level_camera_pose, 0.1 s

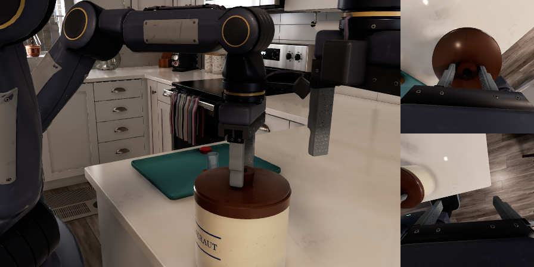R 153 125 332, -1 100 0, 37 0 -93, 110. L 68 231 566, 0 100 -1, -37 -1 -93, 51. Base. Camera 400, 0 28 96, 100 0 0
R538531333499600500537500407110 L517558392500600499463499407051 B500500500

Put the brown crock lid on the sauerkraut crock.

L517558392500600499463499407062
